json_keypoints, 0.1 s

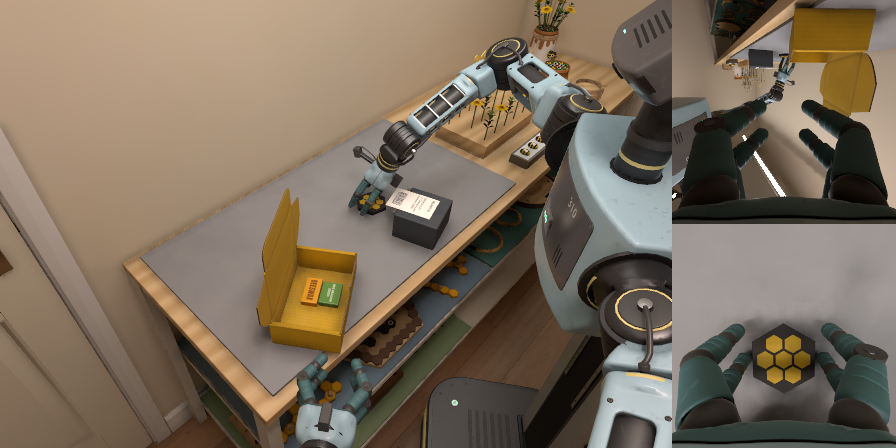R 470 -356 32, 35 -12 -93, -33 -94 0, 80, tips 19 -49 131, 19 47 132, -19 47 132, -19 -48 132. L 443 240 170, 0 -99 -17, 100 0 0, 36, tips 19 26 131, 19 -26 131, -19 -26 131, -19 26 131. Base. Camera 381 615 846, 13 -72 -69, -98 -18 0
{"right": {"points": [427.7, -341.4, 143.2, 486.1, -308.9, 31.8, 453.1, -403.0, 31.6], "thumb": [18.8, -48.7, 131.3], "index": [18.6, 47.3, 132.1], "middle": [-18.6, 47.1, 131.9], "ring": [-18.6, -47.7, 132.0]}, "left": {"points": [443.0, 358.6, 190.2, 470.7, 240.3, 169.9, 415.1, 240.4, 169.7], "thumb": [18.7, 25.8, 131.1], "index": [18.6, -26.0, 130.8], "middle": [-18.6, -26.3, 131.4], "ring": [-18.6, 25.8, 131.0]}, "base": [0.0, 0.0, 0.000]}

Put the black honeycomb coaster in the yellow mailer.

{"right": {"points": [427.2, -341.3, 140.6, 486.6, -306.4, 29.3, 452.0, -405.1, 29.0], "thumb": [18.8, -50.3, 131.0], "index": [18.6, 50.7, 131.5], "middle": [-18.6, 50.5, 131.4], "ring": [-18.6, -50.9, 131.5]}, "left": {"points": [443.2, 358.7, 190.3, 470.8, 240.4, 170.1, 415.2, 240.5, 169.9], "thumb": [18.7, 25.0, 131.4], "index": [18.6, -26.1, 130.7], "middle": [-18.6, -26.2, 131.5], "ring": [-18.6, 25.7, 131.1]}, "base": [0.0, 0.2, 0.000]}
